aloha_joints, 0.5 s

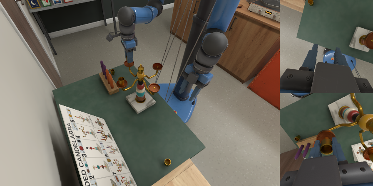R joints -32 22 87 0 -109 -138, 491 39 1015, 0 0 -100, 17 98 0, 29. L joints 34 -2 121 6 -105 -21, 403 402 1032, 26 4 -97, 17 -98 0, 43. Torso joints 826. Base. Camera 783 640 1519, -33 -55 -77, -86 51 0
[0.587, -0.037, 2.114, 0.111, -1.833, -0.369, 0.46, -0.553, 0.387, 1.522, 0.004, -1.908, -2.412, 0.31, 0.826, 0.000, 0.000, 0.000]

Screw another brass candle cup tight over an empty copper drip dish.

[0.587, -0.037, 2.114, 0.111, -1.834, -0.369, 0.46, -0.549, 0.381, 1.521, 0.004, -1.900, -2.414, 0.21, 0.826, 0.000, 0.000, 0.000]
